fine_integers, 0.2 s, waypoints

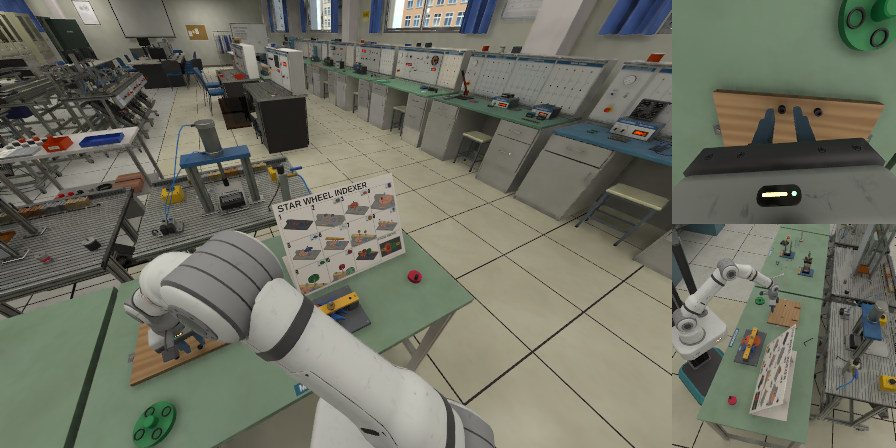R 210 587 52, 0 0 -100, -68 73 0, 27. Base. Camera 7 161 715, 75 10 -65, 13 -99 0
21030,58744,5203,-11522,29168,43,2662,0,0,0

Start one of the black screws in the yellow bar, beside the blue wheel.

21339,58691,4734,-11511,29173,48,2662,0,-3,3
